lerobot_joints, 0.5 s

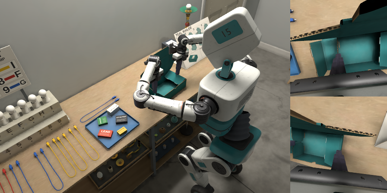R joints 99 37 -90 96 -78 87 -120, 478 -128 842, 1 15 -99, -1 -99 -15, 0. L joints 92 29 -83 92 -88 98 -117, 480 117 823, 1 0 -100, -1 -100 0, 0. Torso joints 202. Base. Camera -308 919 1858, 54 -48 -69, -71 -71 -6
{"right_j1.pos": 99.4, "right_j2.pos": 37.2, "right_j3.pos": -90.2, "right_j4.pos": 95.5, "right_j5.pos": -77.9, "right_j6.pos": 86.9, "right_j7.pos": -120.4, "right_grip.pos": 0, "left_j1.pos": 92.1, "left_j2.pos": 29.0, "left_j3.pos": -83.1, "left_j4.pos": 92.3, "left_j5.pos": -88.1, "left_j6.pos": 97.6, "left_j7.pos": -116.9, "left_grip.pos": 0, "t1.pos": 202.0, "forward.pos": 0.0, "left.pos": 0.0, "turn_left.pos": 0.0}

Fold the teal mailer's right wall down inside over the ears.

{"right_j1.pos": 98.1, "right_j2.pos": 37.1, "right_j3.pos": -91.3, "right_j4.pos": 96.0, "right_j5.pos": -79.3, "right_j6.pos": 85.8, "right_j7.pos": -120.2, "right_grip.pos": 0, "left_j1.pos": 91.8, "left_j2.pos": 28.8, "left_j3.pos": -83.3, "left_j4.pos": 91.8, "left_j5.pos": -87.9, "left_j6.pos": 97.6, "left_j7.pos": -117.2, "left_grip.pos": 0, "t1.pos": 200.5, "forward.pos": 0.0, "left.pos": -0.1, "turn_left.pos": 0.0}
